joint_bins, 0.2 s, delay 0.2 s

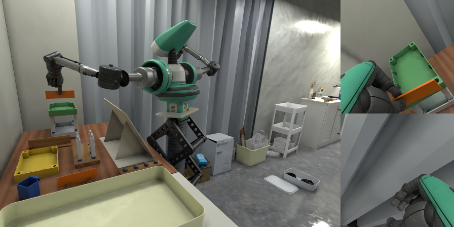R joints 80 120 -33 121 -79 90 -147, 289 -464 462, 1 0 -100, 91 -40 1, 20, tips 15 29 124, 21 65 126, 4 64 125, -12 65 121, -27 67 109. L joints 82 91 -64 86 114 -65 -35, 482 496 309, 10 -7 -99, -88 46 -12, 0, tips 16 -37 124, 17 -50 125, 6 -45 63, -10 -43 56, -22 -42 51. Torso joints 273. Base. Camera -577 1099 479, 47 -85 -25, -87 -50 4

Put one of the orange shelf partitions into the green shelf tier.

128 128 128 128 128 128 128 55 128 128 128 128 128 128 128 128 128 128 128 128 128 128 128 132 97 129 107 111 127 135 1 128 128 128 128 128 128 128 128 128 128 128 128 128 128 128 128 128 128 128
